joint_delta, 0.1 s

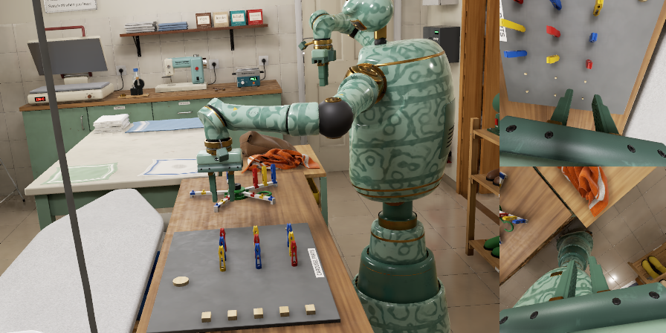R joints 131 45 -91 130 -92 113 -132, 298 -159 329, 0 0 -100, 0 -100 0, 21. L joints 122 100 -115 96 123 -112 -35, 318 600 142, -1 -1 -100, 93 37 -1, 33. Torso joints 369. Base. Camera -371 1798 598, 44 -86 -27, -90 -44 -7

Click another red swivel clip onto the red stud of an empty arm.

R500500500500500500499500 L484501474434462565443500 B500500500
